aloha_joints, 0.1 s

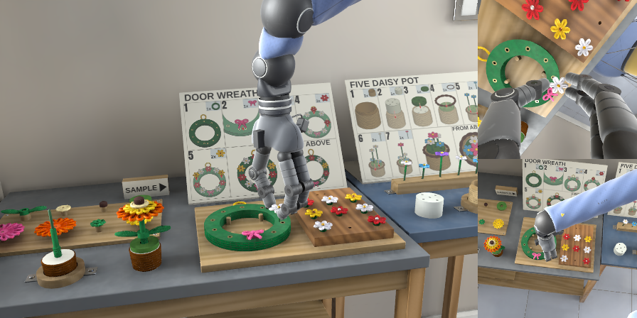R joints 119 1 -109 109 -63 22 6, 580 193 101, -2 -1 -100, -98 -21 2, 28, tips 0 -26 176, 15 23 178, -15 26 178. Torso joints 492. Camera -99 582 442, 87 -39 -30, -43 -90 -5
[2.082, 0.015, -1.906, 1.909, -1.100, 0.392, 0.110, 0.19, 0.000, -0.026, 0.176, 0.015, 0.023, 0.178, -0.015, 0.026, 0.178, 0.492]

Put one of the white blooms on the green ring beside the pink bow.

[2.067, -0.011, -1.908, 1.876, -1.097, 0.380, 0.106, 0.09, 0.000, -0.013, 0.172, 0.015, 0.016, 0.175, -0.015, 0.015, 0.175, 0.492]
